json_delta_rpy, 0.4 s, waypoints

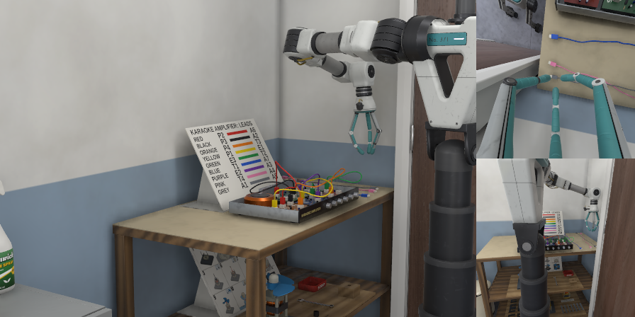R -345 -589 990, -2 9 -100, -6 -99 -9, 25, tips 0 -19 199, 16 10 199, -16 10 199. Base. Camera 1673 1066 1345, -64 -76 -15, -76 64 0

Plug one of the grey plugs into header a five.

{"arm": {"position": {"x": -29.2, "y": 10.9, "z": -107.4}, "rotation": {"roll": 1.2, "pitch": -1.9, "yaw": 19.5}, "grip": 0.15, "thumb": {"thumb_x": 0.0, "thumb_y": -0.2, "thumb_z": 0.1}, "index": {"index_x": 0.3, "index_y": 0.1, "index_z": 0.1}, "middle": {"middle_x": -0.3, "middle_y": 0.1, "middle_z": 0.1}}, "base": {"forward": 0.0, "left": -0.2, "turn_left": 0.0}}
